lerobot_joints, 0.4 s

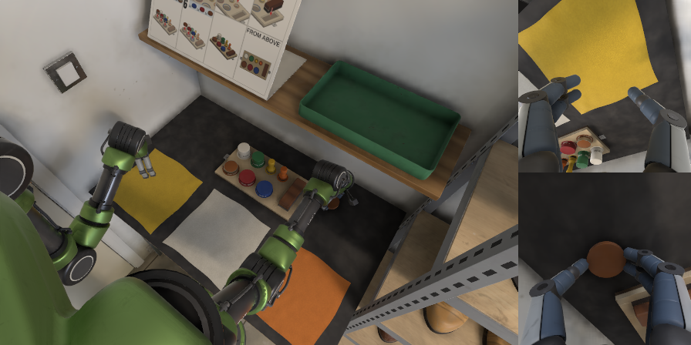R joints -2 24 74 -17 -62 -154, 681 -231 25, 0 0 -100, -93 36 0, 49, tips 0 -32 145, 12 34 147, -12 34 147. L joints 10 -14 135 -28 -91 -142, 378 324 111, 0 0 -100, 57 82 0, 67, tips 0 43 146, 12 -42 147, -12 -42 146. Torso joints 599. Base. Camera 131 -308 991, 43 30 -85, 59 -80 1
{"right_j1.pos": -1.7, "right_j2.pos": 24.4, "right_j3.pos": 74.2, "right_j4.pos": -16.8, "right_j5.pos": -61.9, "right_j6.pos": -153.9, "right_grip.pos": 39, "right_thumb_x.pos": 0.0, "right_thumb_y.pos": -31.8, "right_thumb_z.pos": 145.3, "right_index_x.pos": 11.5, "right_index_y.pos": 34.2, "right_index_z.pos": 146.6, "right_middle_x.pos": -11.5, "right_middle_y.pos": 34.2, "right_middle_z.pos": 146.6, "left_j1.pos": 9.7, "left_j2.pos": -13.5, "left_j3.pos": 135.2, "left_j4.pos": -27.6, "left_j5.pos": -91.2, "left_j6.pos": -142.4, "left_grip.pos": 53, "left_thumb_x.pos": 0.0, "left_thumb_y.pos": 42.8, "left_thumb_z.pos": 145.5, "left_index_x.pos": 11.5, "left_index_y.pos": -41.9, "left_index_z.pos": 146.5, "left_middle_x.pos": -11.5, "left_middle_y.pos": -41.6, "left_middle_z.pos": 146.3, "t1.pos": 599.0, "forward.pos": 0.0, "left.pos": 0.0, "turn_left.pos": 0.0}

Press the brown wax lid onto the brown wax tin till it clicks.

{"right_j1.pos": -3.8, "right_j2.pos": 21.3, "right_j3.pos": 86.1, "right_j4.pos": -17.5, "right_j5.pos": -71.0, "right_j6.pos": -153.7, "right_grip.pos": 27, "right_thumb_x.pos": 0.0, "right_thumb_y.pos": -16.6, "right_thumb_z.pos": 142.1, "right_index_x.pos": 11.5, "right_index_y.pos": 21.0, "right_index_z.pos": 144.5, "right_middle_x.pos": -11.5, "right_middle_y.pos": 21.0, "right_middle_z.pos": 144.4, "left_j1.pos": 9.8, "left_j2.pos": -13.6, "left_j3.pos": 135.2, "left_j4.pos": -27.5, "left_j5.pos": -91.2, "left_j6.pos": -142.4, "left_grip.pos": 54, "left_thumb_x.pos": 0.0, "left_thumb_y.pos": 43.0, "left_thumb_z.pos": 145.5, "left_index_x.pos": 11.5, "left_index_y.pos": -42.2, "left_index_z.pos": 146.5, "left_middle_x.pos": -11.5, "left_middle_y.pos": -42.0, "left_middle_z.pos": 146.3, "t1.pos": 599.0, "forward.pos": -0.2, "left.pos": -0.1, "turn_left.pos": 0.0}
